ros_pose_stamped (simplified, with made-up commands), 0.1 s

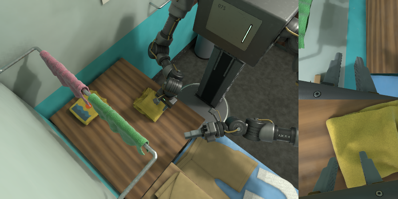R 456 -90 831, 21 -15 -97, 1 -99 16, 40. L 553 144 1005, 76 -61 -21, -17 13 -98, 24. Base. Camera 854 218 1882, -32 -33 -89, -68 73 -2
right_pose: {position: {x: 0.4561, y: -0.0897, z: 0.8313}, orientation: {x: 0.992, y: 0.012, z: 0.103, w: 0.077}}
right_gripper: {position: 0.0401}
left_pose: {position: {x: 0.5526, y: 0.1440, z: 1.0047}, orientation: {x: -0.339, y: 0.699, z: -0.568, w: 0.271}}
left_gripper: {position: 0.0238}
base: {forward: 0.0000, left: 0.0000, turn_left: 0.000}

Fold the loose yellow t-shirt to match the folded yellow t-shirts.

right_pose: {position: {x: 0.4563, y: -0.0886, z: 0.8273}, orientation: {x: 0.992, y: 0.013, z: 0.099, w: 0.078}}
left_pose: {position: {x: 0.5528, y: 0.1451, z: 1.0045}, orientation: {x: -0.339, y: 0.699, z: -0.568, w: 0.272}}
